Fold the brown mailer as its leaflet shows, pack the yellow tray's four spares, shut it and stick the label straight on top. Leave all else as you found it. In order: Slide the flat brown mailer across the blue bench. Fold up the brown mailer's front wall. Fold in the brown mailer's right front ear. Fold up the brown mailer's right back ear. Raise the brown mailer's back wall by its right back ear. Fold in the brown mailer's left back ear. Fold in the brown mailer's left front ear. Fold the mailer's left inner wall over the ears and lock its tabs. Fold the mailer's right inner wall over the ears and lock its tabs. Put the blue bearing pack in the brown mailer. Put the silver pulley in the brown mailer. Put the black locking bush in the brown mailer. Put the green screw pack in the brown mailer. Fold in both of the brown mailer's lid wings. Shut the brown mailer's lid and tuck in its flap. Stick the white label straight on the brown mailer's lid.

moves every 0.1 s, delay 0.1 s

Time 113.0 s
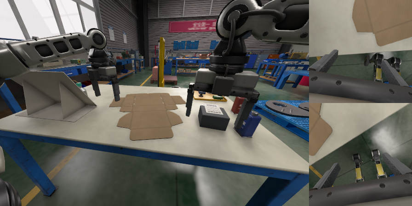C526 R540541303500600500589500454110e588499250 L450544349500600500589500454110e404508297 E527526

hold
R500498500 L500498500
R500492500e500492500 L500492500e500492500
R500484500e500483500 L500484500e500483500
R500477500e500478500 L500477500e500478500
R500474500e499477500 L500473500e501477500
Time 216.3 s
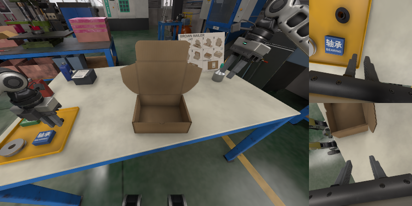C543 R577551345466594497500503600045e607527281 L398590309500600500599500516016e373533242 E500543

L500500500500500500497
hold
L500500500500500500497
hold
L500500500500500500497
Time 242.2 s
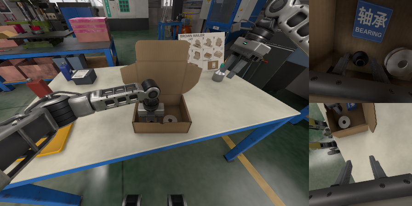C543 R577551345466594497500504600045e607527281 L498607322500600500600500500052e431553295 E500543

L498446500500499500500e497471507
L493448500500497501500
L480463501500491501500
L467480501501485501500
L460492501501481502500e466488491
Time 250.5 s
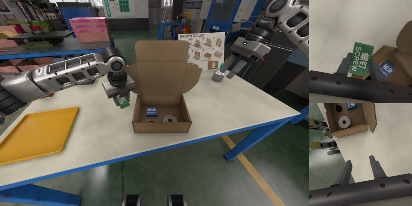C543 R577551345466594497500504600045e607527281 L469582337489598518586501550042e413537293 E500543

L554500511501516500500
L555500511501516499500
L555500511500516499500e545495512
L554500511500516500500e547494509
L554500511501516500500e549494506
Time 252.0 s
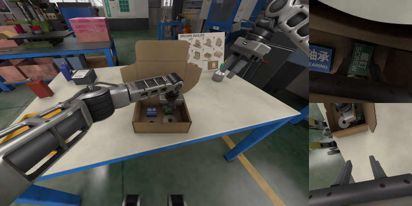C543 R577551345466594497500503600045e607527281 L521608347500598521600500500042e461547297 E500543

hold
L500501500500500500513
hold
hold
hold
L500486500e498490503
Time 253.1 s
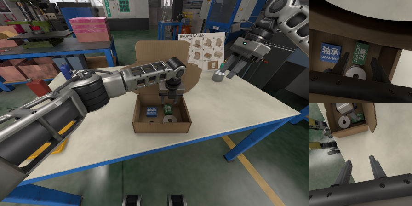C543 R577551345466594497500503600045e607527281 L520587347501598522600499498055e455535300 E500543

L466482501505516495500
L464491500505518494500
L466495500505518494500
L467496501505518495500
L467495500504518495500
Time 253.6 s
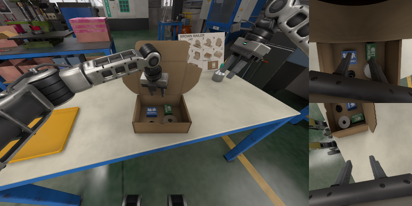C543 R577551345466594497500504600045e607527281 L504580347517595527595492471045e432536299 E500543

L468495500504518494500
L468495500505518494500
L468495500505518494500
L468494500505518494500
L469495499505518495500e471502481
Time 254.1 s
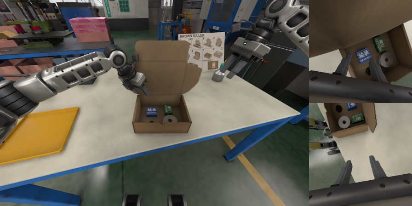C543 R577551345466594497500504600045e607527281 L487577347536589527579486440045e410540291 E500543

L469495499505518495500e474501481
L468495499505518494500
L467495499505518494500
L468495498505518495500
L467494498505518495500
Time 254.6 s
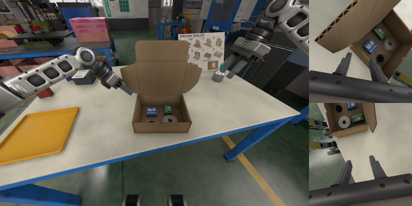C543 R577551345466594497500503600045e607527281 L469574347554582520553486416045e396542280 E500543

L466494498505518494500
L466494498505518494500
L466495498505519495500
L464495498505519495500
L463495498505518494500
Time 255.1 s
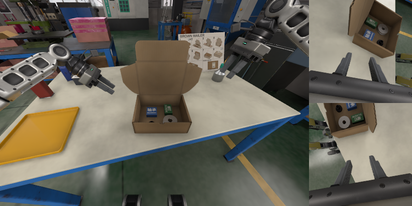C543 R577551345466594497500503600045e607527281 L451570346566575506520490403045e391543275 E500543

L471495498504514495500
L486498499
L497500500501502500500
hold
hold
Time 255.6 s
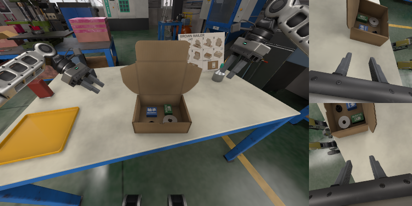C543 R577551345466594497500503600045e607527281 L439569345572570497500495400045e392543276 E500543

R487500515 L513500515
R474500530 L524500529e527493527
R469502538499500500500 L529501536
R472501534 L526500532
R482499520500500499500 L517499519
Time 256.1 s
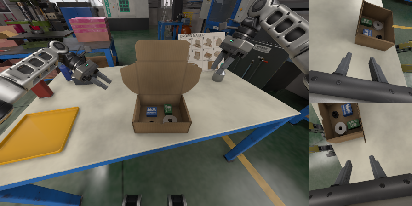C543 R567551357465594496500505600045e589522293 L448569357572570496500495400045e406540289 E500543

R494500507 L506499507
hold
hold
R491504499 L508497500501499500500
R482507498501500500500 L515494499502500500500
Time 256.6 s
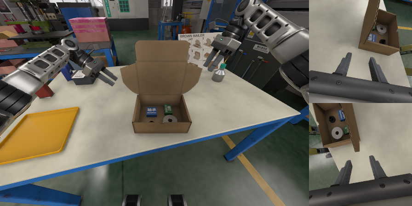C543 R564551361466594496500504600045e585521294 L451568360571570497500495400045e409539290 E500543

R478508498502499500500 L518492499502500500500
R479508498 L518492499
R478508498502500501500 L518493499501500500500
R480508498 L517493499502500500500
R488505498 L511495499
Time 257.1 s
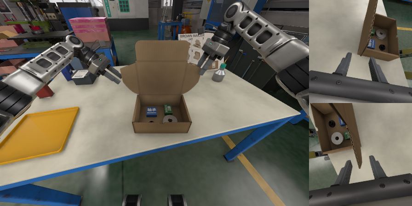C543 R553555360466594498500502600045e587526294 L460565359571570499500498400045e409539290 E500543

hold
R499500500
R500500500500500500460 L500500500500500500460
R500500500500500500460 L500500500500500500460
R500500500500500500470 L500500500500500500473
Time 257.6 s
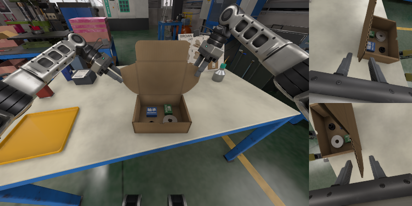C543 R550556359466594499500501600015e587527294 L463563359571570500500499400011e409540290 E500543

hold
hold
hold
R500500498500508500500 L501500497499492500500
R499500496499516499500e515502493 L502500492499484501500e474505483
R498500494499519499500 L503500489499481501500e470503478
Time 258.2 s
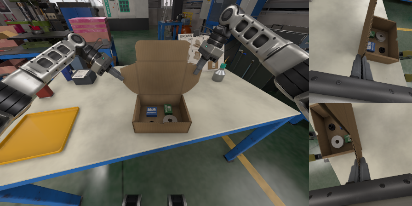C543 R550556359466594500504502600002e588528293 L463563359571570502505498400001e407540289 E500543

R498499494498520499500 L504500489498481501500
R497499494498520499500 L505500490498481501500
R496499494499519499500 L505500490499481501500
R496499494499519499500 L506500490499481501500
R495499494499520499500 L507500490499481501500
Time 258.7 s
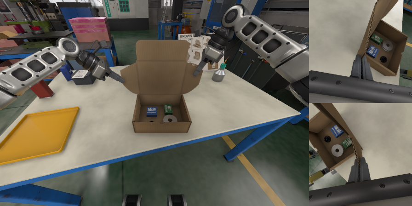C543 R549556356469594511543503590002e597530289 L465563353564571529544497410001e392541277 E500543

R495499493500520499500 L507500490500482501500
R495499493500519499500 L508500491500482501500
R494500494500519499500 L508500492500481501500
R494500494500519499500 L509501492500481501500
R493500494501519499500 L509501492500481501500
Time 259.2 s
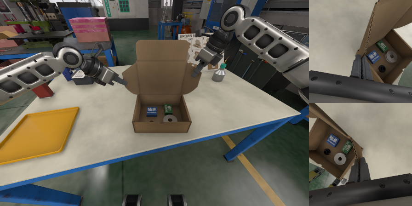C543 R547556352475595520570503571002e600531287 L468563348551572548571498429001e389539274 E500543

R493500494501519499500e502495499 L510501493500481501500
R493500495501519500500 L510502494500481501500
R493500495501519500500 L510502495501481500500
R492500496501519500500 L510502495501481500500
R492500496501519500500 L511502496501481500500
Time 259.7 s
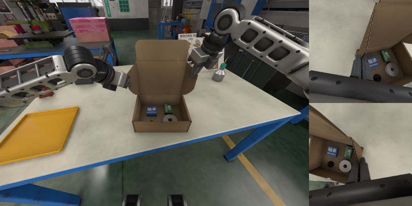C543 R543556349485594530591501542002e600529287 L474563344530571564591499459001e393540279 E500543

R493500496502519500500 L511502496501481500500e526499521
R493501495502519501500 L511503497502481500500
R492501495503519501500 L511503497503481500500
R492501495503519501500 L511504497503481499500
R492502495505518501500 L511505497504481499500
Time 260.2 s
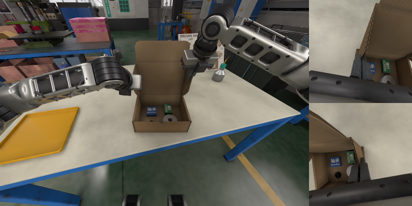C543 R539557347499593538600500504002e596529289 L480564341502567574600500497001e411542291 E500543

R493503492507517501500 L510506495507483499500
R496506488511512502500 L506510492511488499500
R498509484515506501500 L503513489515494500500
R500512482518500500500 L500516488517499501500e499512497
R502513482518497499500 L497517489518503501500e494511494
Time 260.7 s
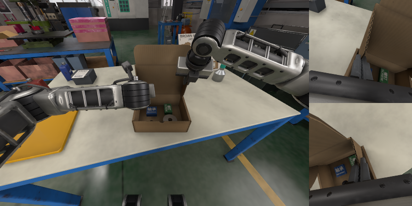C543 R536560341506583556598504483002e600534286 L484568337487550586598496518001e419548294 E500543

R503514483518495498500 L496517489517505503500e491511493
R503515485517494498500 L495517490517505504500e492512493
R503515486517494497500 L495517492516506504500e493510493
R503514488515494497500 L495516493515506504500e494508494
R502509492509496498500 L496510496509503503500
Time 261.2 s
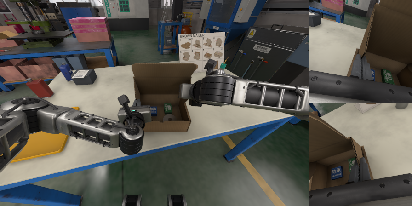C543 R538568332503559581600503495002e608541278 L482577331496518598600496505001e415553290 E500543

hold
hold
hold
R500500500500500501528
hold
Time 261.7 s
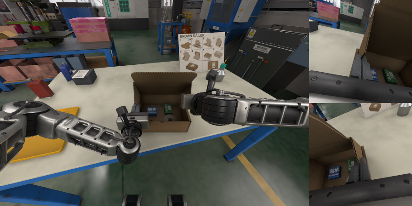C543 R538570331502554584600502497002e609542277 L482579330498512599600498503001e414554289 E500543

hold
hold
R500498499499500500500
R500488492492500500500
R501478485485499500500
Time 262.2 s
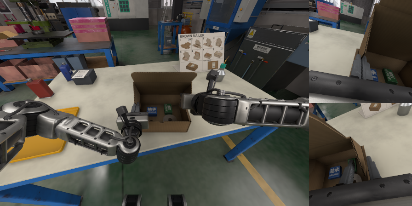C543 R538570331501555584600502497030e609542277 L481579330498513599600498503001e414553289 E500543

R505475482482497499500
R510477483483495497500
R517483488488491494500
R523488494493487491500
R522487498496484491500
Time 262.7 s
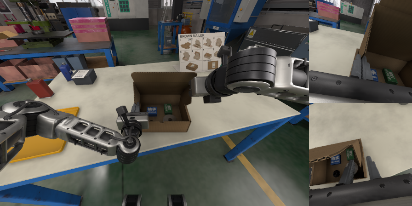C543 R544558322498576565600496508030e615531272 L481579331497513599600498503001e414553289 E500543

R515483500496484491500
R508479501496484490500
R504475502497484490500
R502474502497484491500e497485502
R500473503496484491500e495483505
